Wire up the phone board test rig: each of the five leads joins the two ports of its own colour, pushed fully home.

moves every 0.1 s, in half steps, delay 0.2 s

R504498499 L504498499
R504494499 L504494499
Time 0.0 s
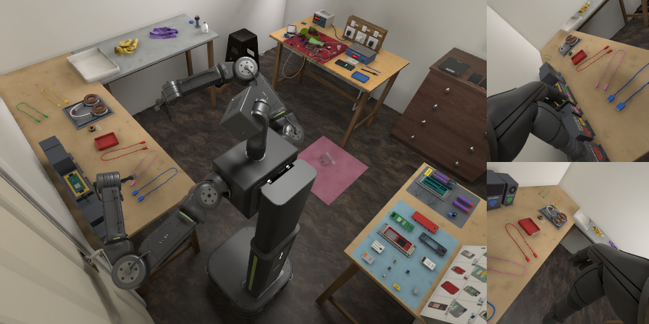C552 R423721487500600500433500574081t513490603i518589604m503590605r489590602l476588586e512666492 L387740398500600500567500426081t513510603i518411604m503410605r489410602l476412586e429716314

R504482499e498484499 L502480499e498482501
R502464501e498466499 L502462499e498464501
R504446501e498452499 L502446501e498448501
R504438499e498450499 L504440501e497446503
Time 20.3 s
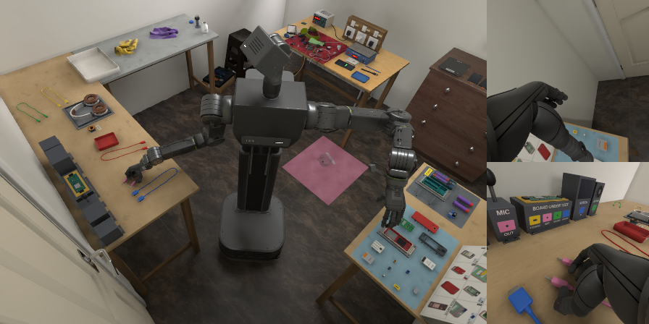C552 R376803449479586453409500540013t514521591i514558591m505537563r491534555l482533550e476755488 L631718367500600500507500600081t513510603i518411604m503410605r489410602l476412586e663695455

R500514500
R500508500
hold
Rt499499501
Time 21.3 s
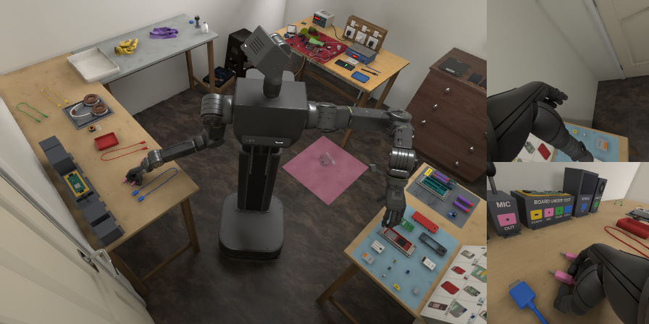C552 R376805449479586453409500540009t515524591i515555591m505537563r491534555l482533550e476755487 L631718367500600500507500600081t513510603i518411604m503410605r489410602l476412586e663695456

R497506501t499502500i500496500
Rt499502500i501495500
Rt499503500
Rt499503500
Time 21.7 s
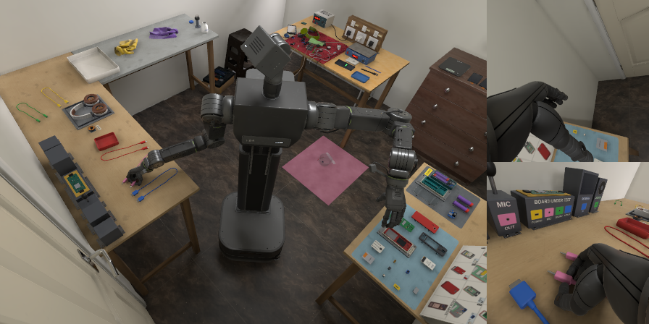C552 R376805449479586453409500540004t516526590i515549591m505537563r491534555l482533550e476755487 L631718367500600500507500600081t513510603i518411604m503410605r489410602l476412586e663695456

Rt499499500i499500500m500500499
Rt500511495i502489494m500500498r500500499l501500499
Rt502521487i504480485m500500497r500500497l501500498
Rt503527481i506477480m500500497
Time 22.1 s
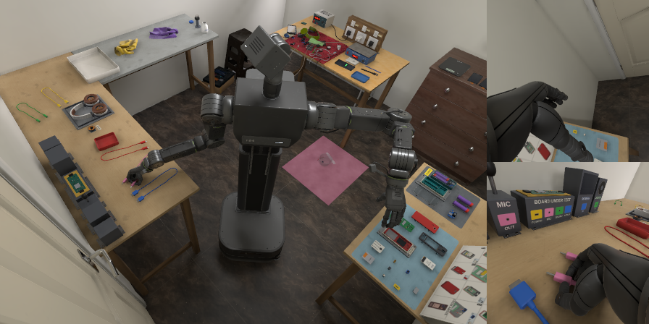C552 R376805449479586453409500540002t516528590i516547591m505537562r491534555l482533550e476755487 L631718367500600500507500600081t513510603i518411604m503410605r489410602l476412586e663695455

Rt503525483i506478482m500500497l501500498
Rt502523484i505479483m500500497r500500498l501500498
Rt502521486i505480485r500500498
Rt501518489i504482488m500500497r500500498l500500498
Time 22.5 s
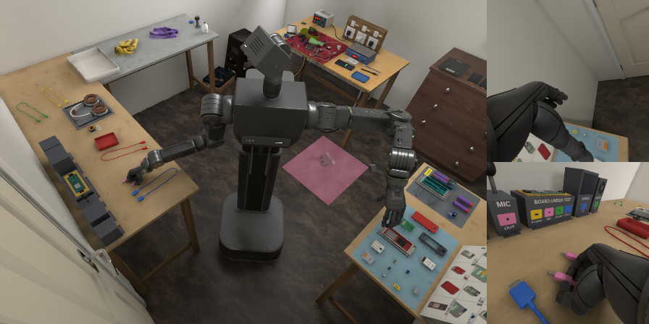C552 R376805449479586453409499540000t516529590i516547591m505537557r492534552l483533547e476755487 L631718367500600500507500600081t513510603i518411604m503410605r489410602l476412586e663695455

Rt501515491i503484490r500500498l500500498
Rt501513493i503487492m500500498r500500498
Rt500511494i502489493m500500498r500501498l500501498
Rt500509495i502490494r500501498
R499496502i502491495m500501498
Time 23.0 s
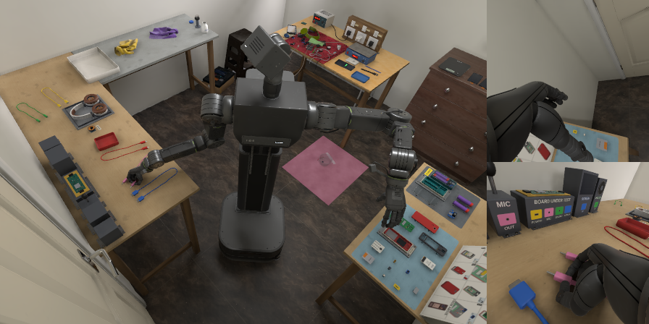C552 R376805449479586453409499540000t516529590i516547591m505537555r492534549l482533545e476755487 L631718367500600500507500600081t513510603i518411604m503410605r489410602l476412586e663695455

R499486502t500510495i501490494r500501499l500501499
R497470501
R498458499t501506497i496494496r500501499
R500452500t502505498i494496499
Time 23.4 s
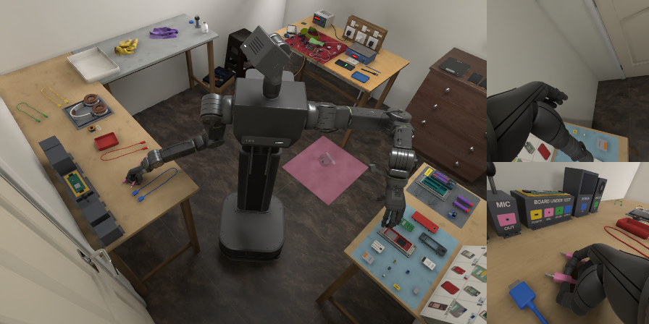C552 R376804449479586453409500541001t514528590i521546591m505538553r492535548l482535543e476755487 L631718367500600500507500600081t513510603i518411604m503410605r489410602l476412586e663695455

R500452500
R499468502i501494498
Rt501505498i501494497
Rt501504498i501495497m500500501
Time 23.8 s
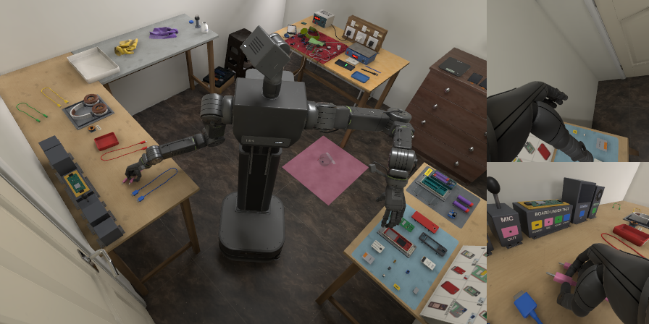C552 R376795449479586453409500541002t514528590i515547592m505538552r492536547l482535543e476754489 L631718367500600500507500600081t513510603i518411604m503410605r489410602l476412586e663695455

R498500499i500496497r500500501l500500501
Rt501504499i501496498m500500502
Rr500500502l500499502
Rt501505498i501495497
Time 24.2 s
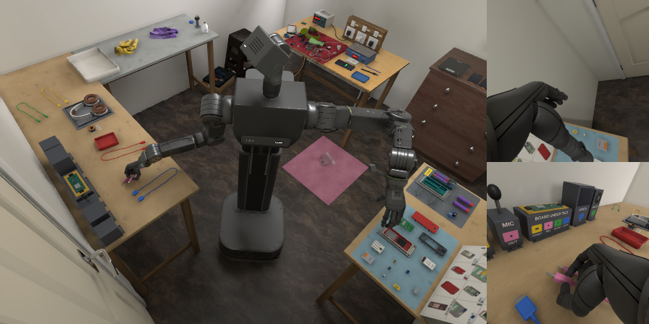C552 R376794449479586453409500540002t514527590i515547592m505538554r492536548l482535543e476754489 L631718367500600500507500600081t513510603i518411604m503410605r489410602l476412586e663695455

R495490496501504498500l501500500
R486472486501512498500r500500499e486508481
R475464471505524498500
R464474456508538497500
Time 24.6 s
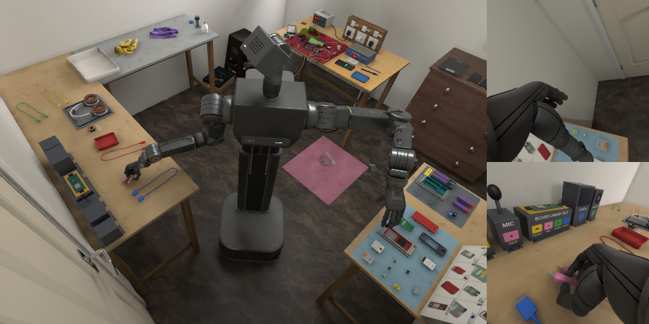C552 R376793448479586453409500542002t514527590i516546592m505538554r492536549l482534544e475755488 L631718367500600500507500600081t513510603i518411604m503410605r489410602l476412586e663695455

R453496445509548493500t500506498i501494497m500500499
R443516432510556491500t500507497i501493496
R436530427510552491500t501509497i502492496r499501499l500501499
R434536429509544493500t502509496i502491495m500500499
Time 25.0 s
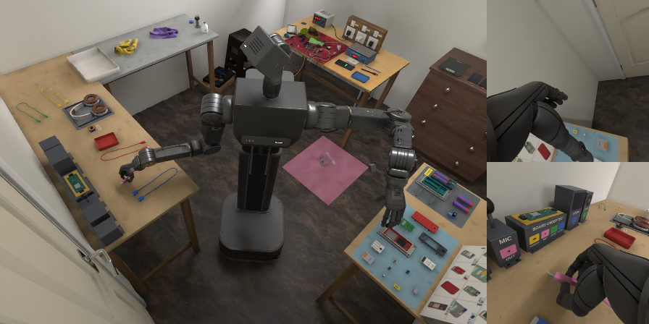C552 R369790441472588463421501562002t514528590i516546592m505538554r492535548l482534544e468759469 L631718367500600500507500600081t513510603i518411604m503410605r489410602l476412586e663695455

R439534437506530496500t502510495
R449528450i500491494
R466520467t502509496i499492495
R482510484t502508496
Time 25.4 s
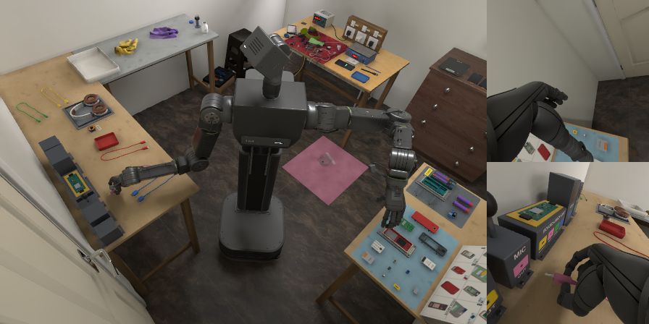C552 R357796429468591475439500579001t514528590i519546592m505538553r491536547l482535543e455757450 L631718366500600500507500600081t513510603i518411604m503410605r489410602l476412586e663695455

R493502495500500500500i499493496
Rt502505497i498495497
Rt502503499i498497499
R501500503m500500502r500499501l500499501
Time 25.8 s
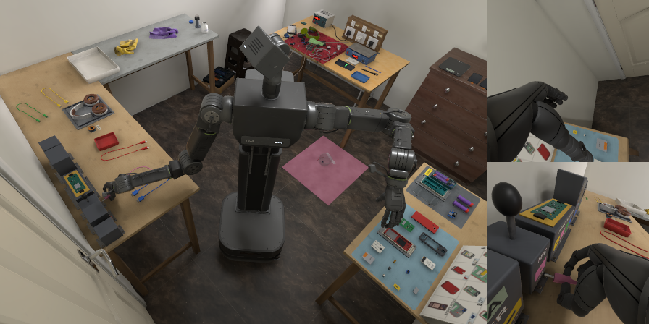C552 R354798426467591475440500580001t514528590i518546592m505538553r491536547l482535543e452755448 L631718366500600500507500600081t513510603i518411604m503410605r489410602l476412586e663695455

Rt501505498i500497498
Rl500499501
R499500502t500504498r500500501
R497498501501500496500t500504498i500496498m500499501l501500501
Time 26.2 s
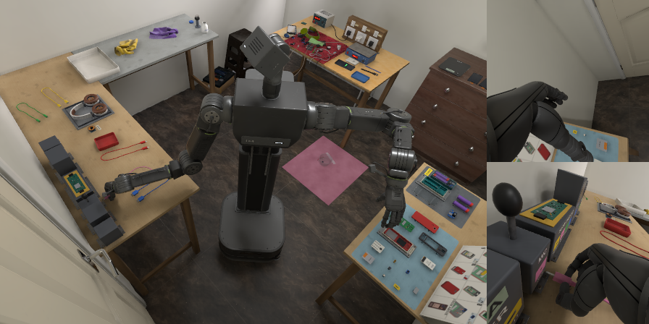C552 R354798426467591475440500580002t515527591i516547592m505538555r491535548l482535544e453755448 L631718366500600500507500600081t513510603i518411604m503410605r489410602l476412586e663695455

R494496500505500493500t500505498i500495497
R491496496506498491500t501506498m500500499r500500499l500500499
R491498496i501494497r500501498
R491500494m500501498l500501499
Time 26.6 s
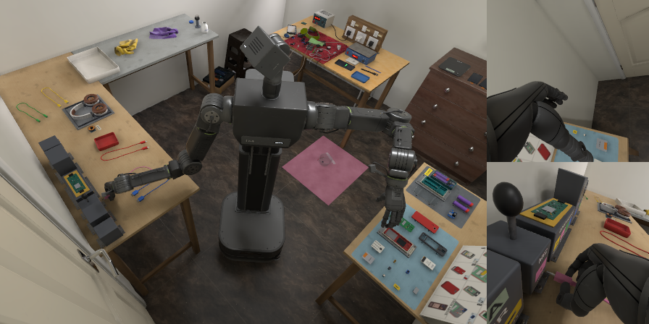C552 R354798425470592477440500580002t514528590i515547592m505537555r491535549l482534545e450754447 L631718366500600500507500600081t513510603i518411604m503410605r489410602l476412586e663695455

R493498495
R493498495
R495498496
R495500496
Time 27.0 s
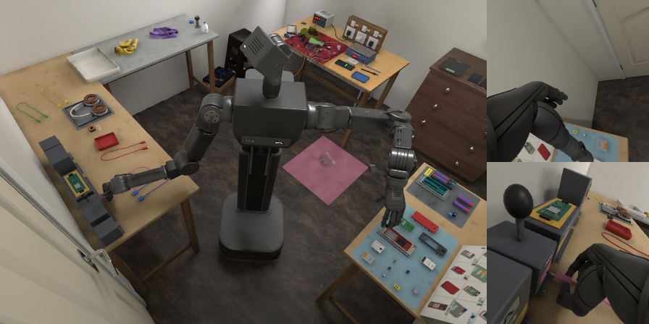C552 R352798424472593478439500579002t514528590i515547592m505538553r491536547l482535543e449753446 L631718366500600500507500600081t513510603i518411604m503410605r489410602l476412586e663695455

R494500493
hold
R495498496t501507497
Rt502508497i502493496
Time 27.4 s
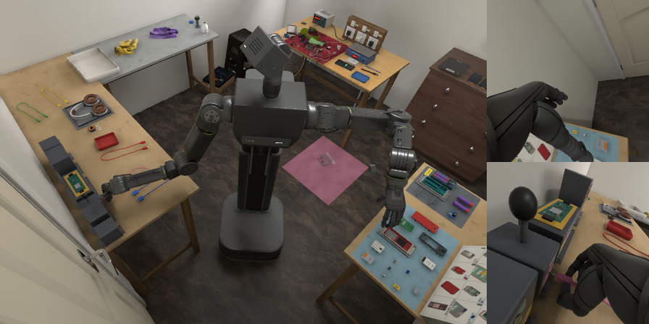C552 R351798423471593478439501579002t514528590i515547592m505538553r491536547l482535543e448753445 L631718367500600500507500600081t513510603i518411604m503410605r489410602l476412586e663695455

R496500499t502509496i502492495
Rt502509496i501490495
Rt503510495i501489494
hold
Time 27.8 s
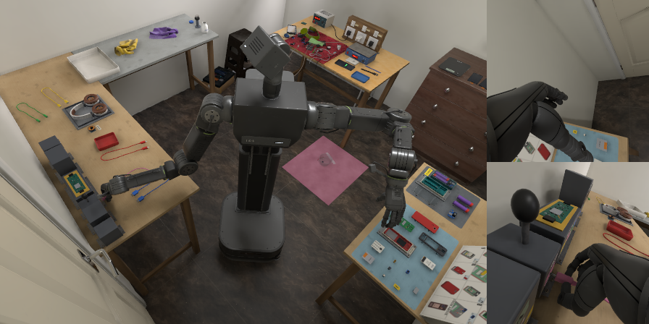C552 R351797423471593478439501579001t513529590i518547592m505538553r491536547l482535543e448753445 L631718367500600500507500600081t513510603i518411604m503410605r489410602l476412586e663695455

Rt503509496i498490493m500500499
Rt503508497i501491495
Ri502492495
Rt504507497
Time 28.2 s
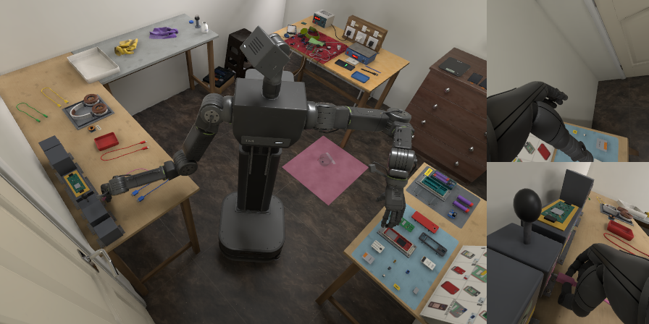C552 R351798423471593477439500579001t512529590i515546592m505538553r491536547l482535543e448753445 L631718366500600500507500600081t513510603i518411604m503410605r489410602l476412586e663695455

Ri502493495
Rt503507498
Ri500492495
Rt503509497i500490494
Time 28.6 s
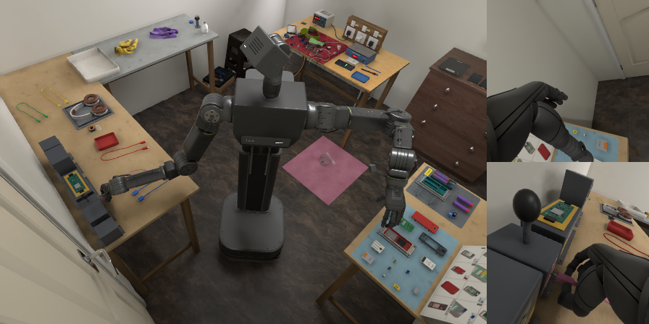C552 R351798423471593477439501579001t513528590i517547592m505538552r491536547l482535543e448753445 L631718367500600500507500600081t513510603i518411604m503410605r489410602l476412586e663695455

Rt504510496
hold
hold
Rt504509496
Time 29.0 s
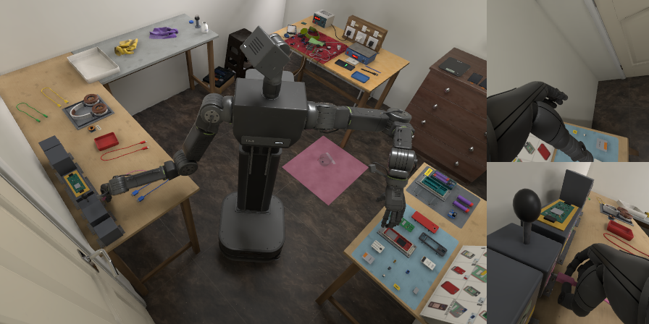C552 R351798423471593477439501579001t513529590i517546592m505538552r491536547l482535543e448753445 L631718366500600500507500600081t513510603i518411604m503410605r489410602l476412586e663695455

hold
hold
hold
hold
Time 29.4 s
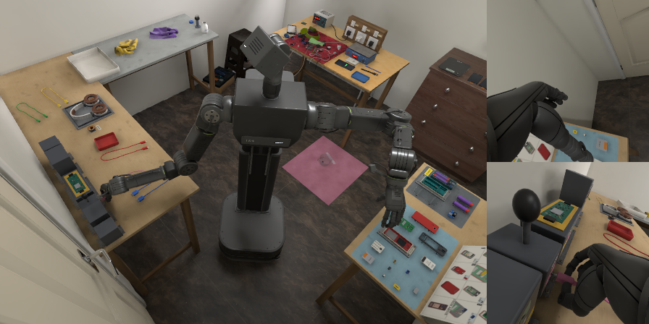C552 R351798423471593477439501579001t513529590i517546592m505538552r491536547l482535543e448753445 L631718367500600500507500600081t513510603i518411604m503410605r489410602l476412586e663695455

hold
R497500497t505512495i501487492m500500501
R493500495t506521488i503480484r500499500
R490500492t507527480i505475476
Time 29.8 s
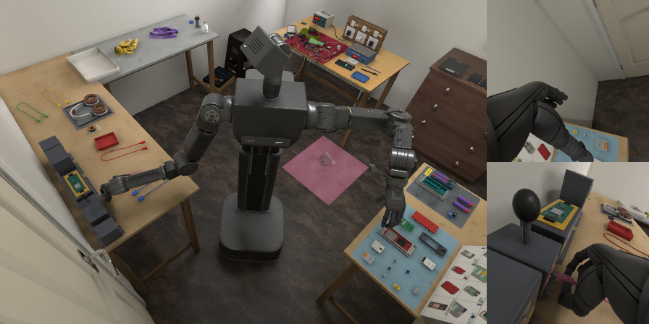C552 R351798423471593477439501579001t513529590i517546592m505538553r491536547l482535543e448753445 L631718367500600500507500600081t513510603i518411604m503410605r489410602l476412586e663695455

R488500491
R488500491t508528480i507475477r500501500
R490500492t508527480i507475476r500501499
R488498491
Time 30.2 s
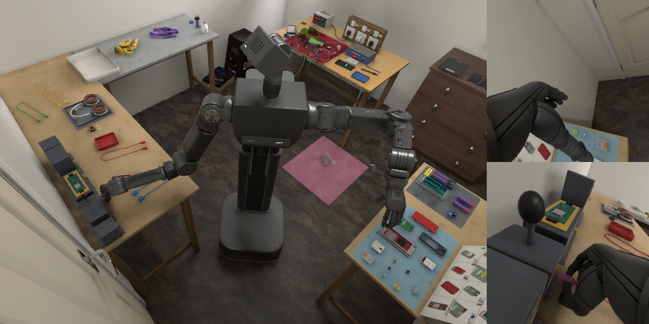C552 R350798422472593478439500579000t512530589i516546591m505538553r491536548l482535543e446752444 L631718367500600500507500600081t513510603i518411604m503410605r489410602l476412586e663695455

R487498489
R486498486
R486500486
Rt508526480m500500499
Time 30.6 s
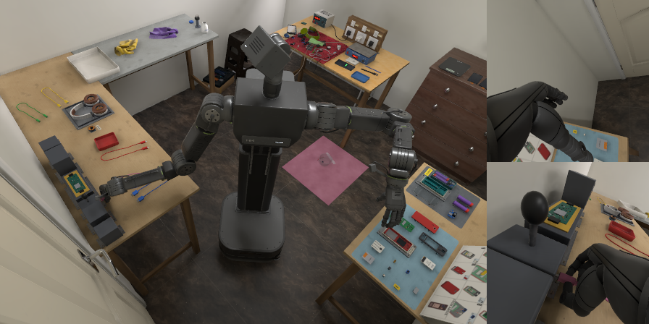C552 R350798422472593478439501580000t511531589i516547591m505538553r491536547l482535543e445751443 L631718367500600500507500600081t513510603i518411604m503410605r489410602l476412586e663695455

hold
R487500489
hold
hold
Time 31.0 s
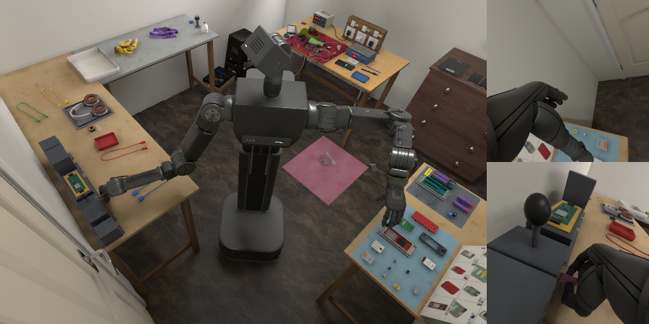C552 R349798421471593478440501580000t509532588i515547591m505538552r491536547l482535543e445751443 L632718367500600500507500600081t513510603i518411604m503410605r489410602l476412586e663695455

hold
hold
R489500485
R488500480
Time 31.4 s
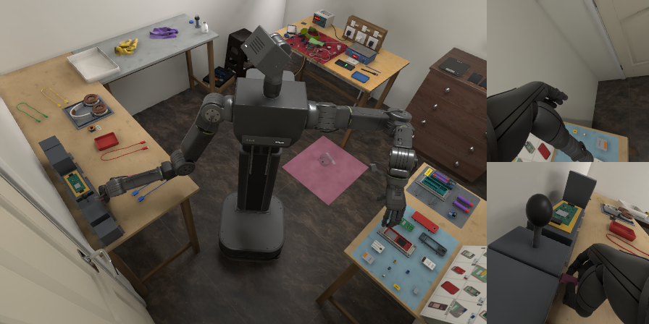C552 R349798421471593477440501580000t508532588i515547591m505538552r491536547l482535543e445751442 L632718367500600500507500600081t513510603i518411604m503410605r489410602l476412586e663695455

R488500482
R487500484
hold
R488500487
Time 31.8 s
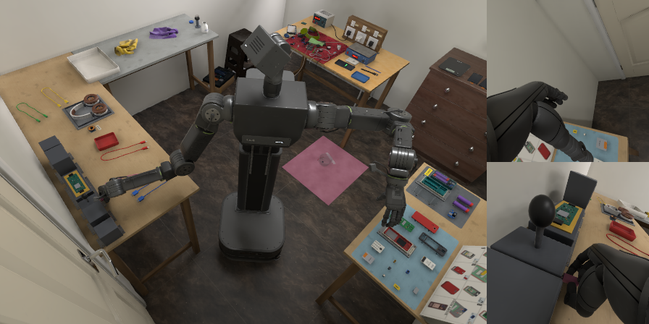C552 R349798420471593478440501580000t507533588i515548591m505538552r491536547l482535543e444750442 L632718367500600500507500600081t513510603i518411604m503410605r489410602l476412586e663695455

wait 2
R494500493t506513493i503484491
R498502499t499500500i500499500
R502502501t500499500i500501500e502504512
R504504501t501499499i500501499
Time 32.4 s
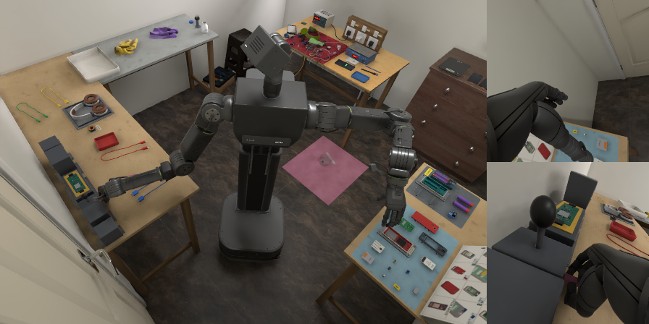C552 R348797420471593477440501580000t506532588i515549592m505538552r491536547l482535543e444750442 L631718367500600500507500600081t513510603i518411604m503410605r489410602l476412586e663695456

R510504508499496502500t501498500i500501499
R514502514496494505500t501498500
R519500518494492509500t500498500i500501500
R518498520494492509500
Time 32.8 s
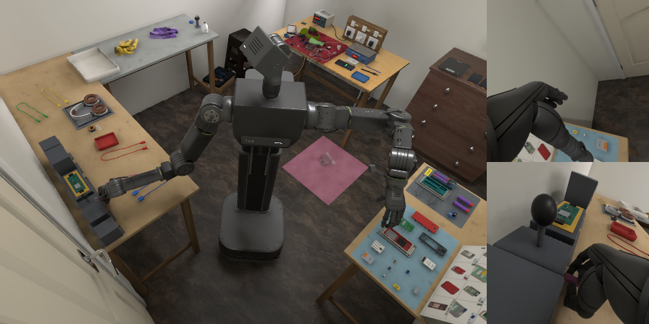C552 R350798421471593476438500578003t507530588i515551592m505538552r491536547l482535543e446752445 L631718366500600500507500600081t513510603i518411604m503410605r489410602l476412586e662695456

R518498520493492508500
R517498517493492508500r500500501
R510500513t504499502m500499504r500500503l500500501
Rt506499502m500499505r500498505l501498503
